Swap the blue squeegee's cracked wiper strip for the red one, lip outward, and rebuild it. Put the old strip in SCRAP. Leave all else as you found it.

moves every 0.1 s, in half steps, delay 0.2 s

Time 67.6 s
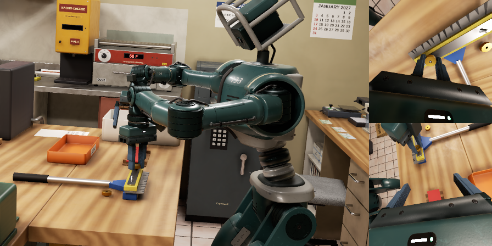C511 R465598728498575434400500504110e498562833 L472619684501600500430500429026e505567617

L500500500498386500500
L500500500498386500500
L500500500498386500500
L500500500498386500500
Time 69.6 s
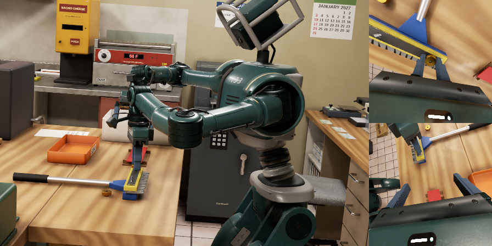C511 R465598728498575434400500504110e498562833 L472618683500600500467500594026e505573617

L500498500498386500500
L502498500498410500500
L502498500498456500500
hold
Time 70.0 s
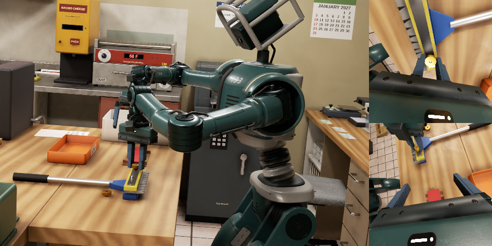C511 R465598728498575434400500504110e498562833 L472618684500600500407500538026e505575618

hold
hold
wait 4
L500496500500500498511
hold
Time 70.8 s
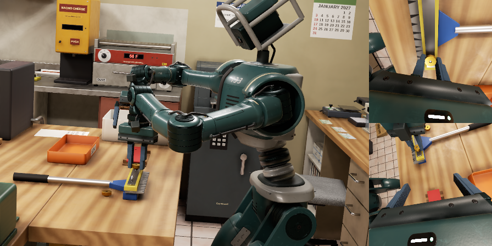C511 R465598728498575434400500504110e498562833 L472618684500600500404500528026e505576618

hold
hold
L500502498500526500500
L502502500500572500500
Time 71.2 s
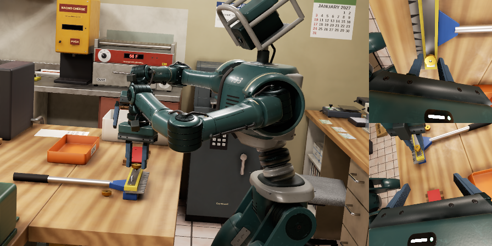C511 R465598728498575434400500504110e498562833 L472618684501600500404501528037e505575618

L500500500500604500500
L500498500502614500500
L500500500502616500500
L500502500500616500500
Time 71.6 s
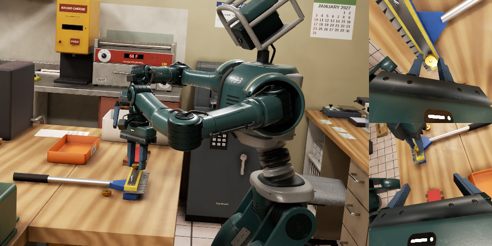C511 R465598728498575434400500504110e498562833 L472618684501600500434501575037e505575618

L500500500500614500500
L500498500502614500500
L500500500502616500500
L500500500500616500500
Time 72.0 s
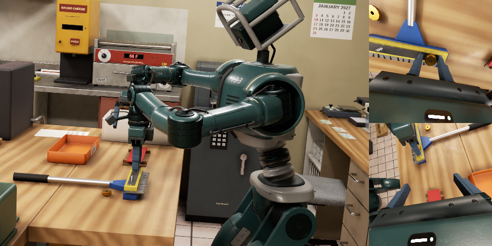C511 R465598728498575434400500504110e498562833 L472618684501600500515500599037e505573617

L500500500500616500500e498486500
L500500500500614500500
L500500500500614500500
L500500500502614498500
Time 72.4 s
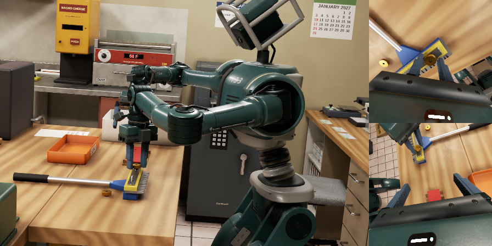C511 R465598728498575434400500504110e498562833 L472618684500600500586500551037e505571617

L500500500502616498500
L500500500500614500500
L500500500500616500500
L500500500500616500500
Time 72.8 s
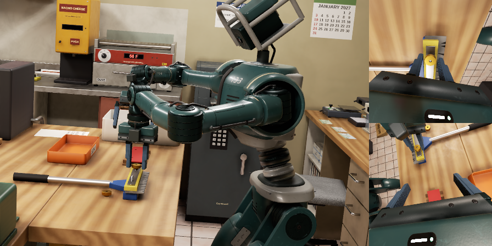C511 R465598728498575434400500504110e498562833 L472618684501600500595499468037e505570617

L500500500502616500500
L500500500502614500500
L500500500500614500500
L500500500500614500500
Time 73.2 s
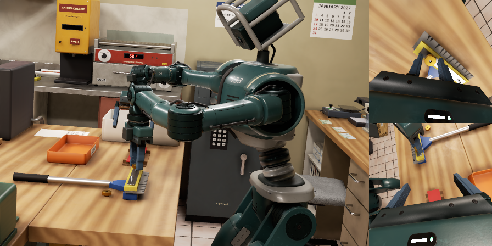C511 R465598728498575434400500504110e498562833 L472618684500600500536500407037e505569617

L500500500500614500500
L500500500500616500500
L500500500500590500482
L500500500500542500500
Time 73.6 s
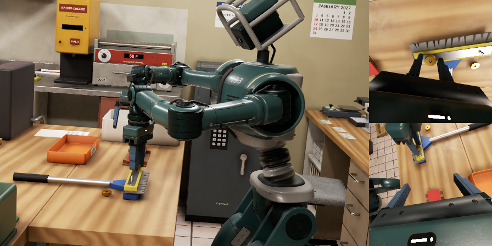C511 R465598728498575434400500504110e498562833 L472618684500600500451500413037e505568617

hold
hold
hold
hold
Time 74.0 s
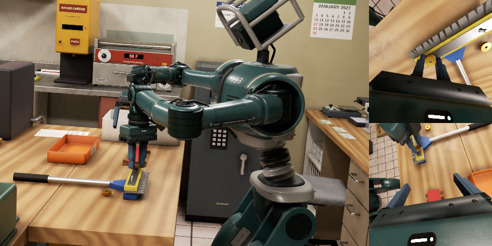C511 R465598728498575434400500504110e498562833 L472618684500600500428500431026e505567617

L500500500500474500490
L500500500500428500500
L500500500500396500500e500498500
L500500500500386500500
L500500498500386500500
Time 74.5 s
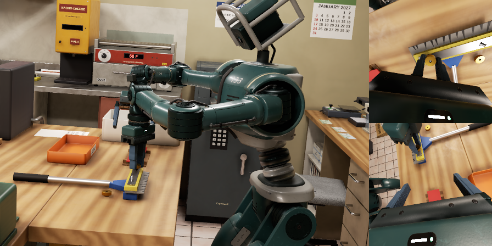C511 R465598728498575434400500504110e498562833 L472618684500600500457500410026e505568617

L500500498498386500500
L500500498498384500500
L500500500500384500500
L500500500498384500500
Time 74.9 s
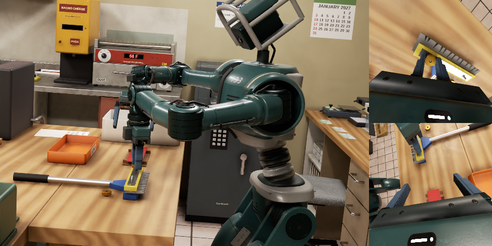C511 R465598728498575434400500504110e498562833 L472618684500600500541500409026e505568617

L500500500498384500500
L500500500500386500500
L500500500500384500500
L500500500498384500500e497498504
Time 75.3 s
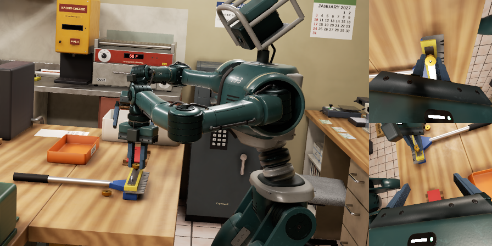C511 R465598728498575434400500504110e498562833 L472618684500600500596500473026e505570617

L500500500498386500500
L500500500500384500500
L500500500500386500500
L500500500500386500500
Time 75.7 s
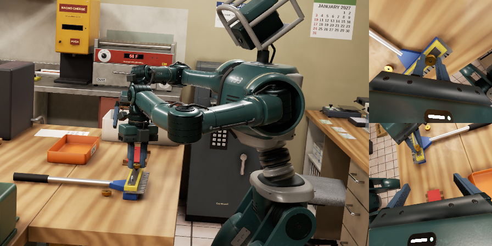C511 R465599728498575434400500504110e498562833 L472618684500600500582500557026e505570617

L500500500500384500500
L500500500498384500500
L500500500498384500500
L500498500500384500500
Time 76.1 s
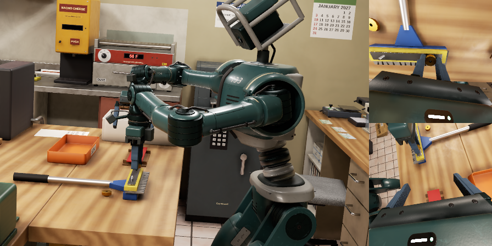C511 R465598728498575434400500504110e498562833 L472618684500600500510500599026e505572617

L500498500498386500500
L500498500498384500500
L500498500500386500500
L500494500500410500500
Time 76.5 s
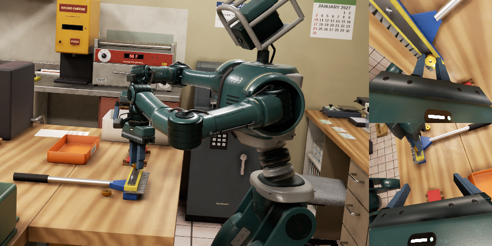C511 R465598728498575434400500504110e498562833 L472618684500600500430500572026e505574617

L500488500500456500500
L500482500
L500478500
L500480500e496480501
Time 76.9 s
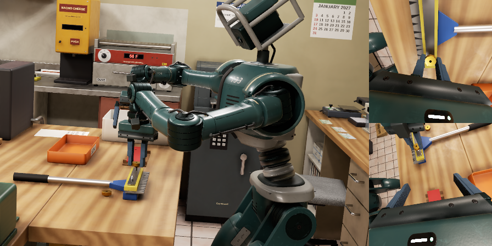C511 R465598728498575434400500504110e498562833 L472616684500600500404500527026e505575618

Le498488500
hold
hold
hold
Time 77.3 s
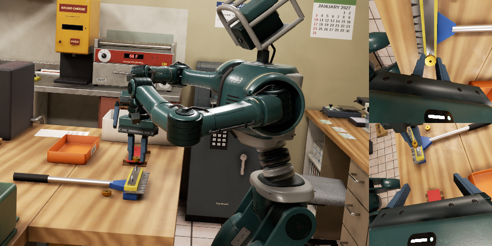C511 R465598728498575434400500504110e498562833 L472613684500600500404500527026e505572618

hold
hold
hold
L500502500
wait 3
L493498503500512500500
L487498505500528500500
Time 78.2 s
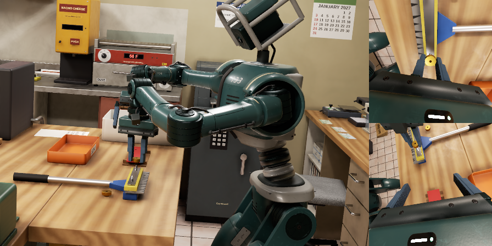C511 R465598728498575434400500504110e498562833 L472613684500600500404500528026e505572618

L476496509500552500500
L465494513500576500500
L458492516500592500500
L456494515500600502500
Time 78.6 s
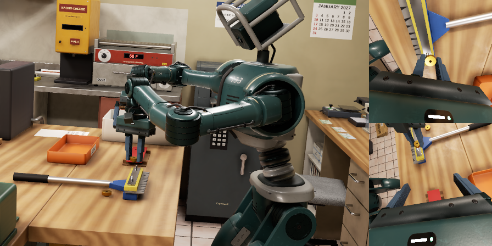C511 R465598728498575434400500504110e498562833 L469613685501600500412500548026e503571620

L460502514502604502500
L467512513502606500500
L474524509500606500500
L483534505500604500500
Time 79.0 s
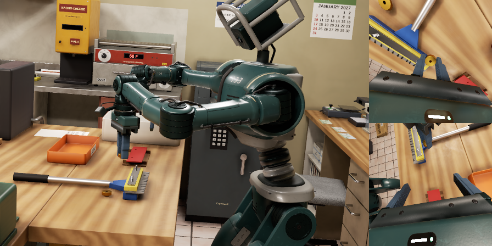C511 R465598728498575434400500504110e498562833 L460612688500600500466500594026e499569626

L491546502500602500500
L498552502502598500500
L500548500502578500500
L500538500500556500500
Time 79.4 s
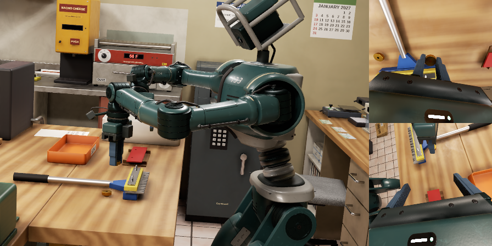C511 R465598728498575434400500504110e498562833 L456619689501600499544500590026e498571628

L500530500500530500500
L500524500500512500518
hold
L502504500
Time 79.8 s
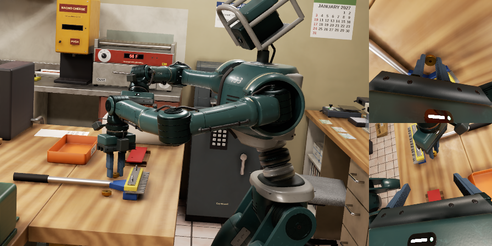C511 R465598728498575434400500504110e498562833 L456628690500600500578500563026e499574628

hold
hold
hold
L500490500502504500500
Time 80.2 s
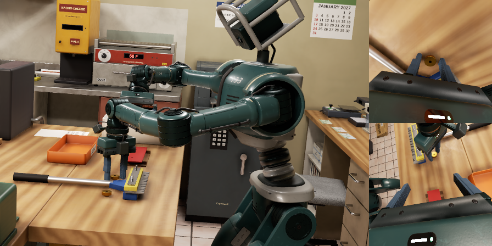C511 R465598728498575434400500504110e498562833 L456630689500600499579500561044e499575629

L500476500502506500500
L500454500504512501500
L500436502506518501500
L500420500508524500500
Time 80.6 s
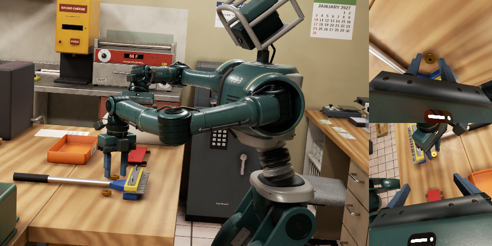C511 R465598728498575434400500504110e498562833 L456626689500600501581499559044e499574628

L506416493514528501512
L520432472530534504500
L537452453546540506500
L545478440553540509500
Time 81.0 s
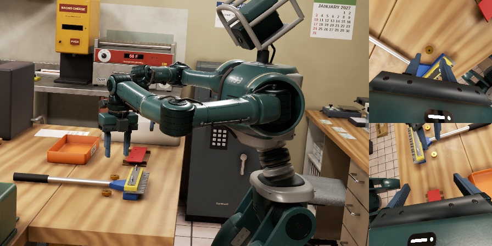C511 R465599728498575434400500504110e498562833 L457609688500599511591496541052e499567625

L546492436555536512500
L543498442552532513500
L538498447546526514500
L526498463530518511500
